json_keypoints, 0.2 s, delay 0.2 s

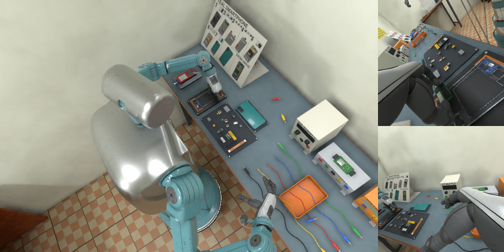R 268 -325 226, 0 82 -57, 100 0 0, 96, tips 15 -12 123, 21 106 124, 4 106 125. L 448 212 28, 0 0 -100, 2 100 0, 24, tips 17 -20 106, 16 -74 108, 6 -44 64. Base. Camera 98 -472 1224, 10 46 -88, 84 -52 -17
{"right": {"points": [267.9, -423.2, 295.0, 209.7, -324.9, 226.4, 325.7, -324.8, 226.1], "thumb": [15.0, -12.1, 123.1], "index": [21.2, 105.6, 124.2], "middle": [4.0, 106.3, 125.3]}, "left": {"points": [447.8, 212.5, 148.2, 448.0, 234.2, 28.2, 447.2, 189.9, 28.3], "thumb": [16.5, -19.7, 106.5], "index": [16.4, -73.8, 107.5], "middle": [6.3, -44.2, 64.5]}, "base": [0.0, 0.0, 0.000]}

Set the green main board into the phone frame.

{"right": {"points": [268.0, -423.3, 294.9, 209.7, -325.1, 226.4, 325.7, -324.9, 226.0], "thumb": [15.0, -12.0, 123.1]}, "left": {"points": [447.9, 226.6, 143.2, 448.0, 241.5, 23.3, 447.6, 212.5, 23.2], "thumb": [16.6, -23.2, 105.4], "index": [17.4, -70.5, 106.7], "middle": [6.3, -44.3, 64.5]}, "base": [0.0, -0.1, 0.000]}
